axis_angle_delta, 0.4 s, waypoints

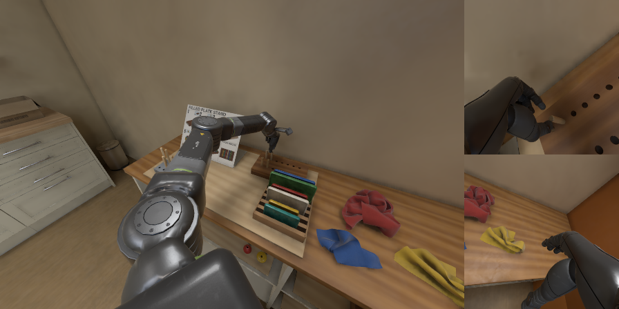R 504 -189 311, 0 0 -100, 100 0 0, 96, tips 15 -12 123, 21 106 124, 4 106 125, -13 107 122, -28 104 102. L 590 579 123, -1 0 -100, -91 -42 1, 12, tips 15 -27 125, 15 -64 126, 6 -43 74, -10 -40 66, -22 -39 60. Base. Head 60 36. Camera 48 77 611, 40 70 -59, 86 -51 -2

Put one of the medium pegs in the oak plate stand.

right position: -0.2 0.0 0.1
left position: -8.9 2.6 2.7; rotation: 0.29 -0.89 -0.34 1.2; gripper: 1.0; thumb: 0.0 -0.2 0.0; index: 0.0 0.0 0.0; middle: 0.0 0.0 0.0; ring: 0.0 0.0 -0.1; little: 0.0 0.1 0.0
base: 0.0 0.0 0.0
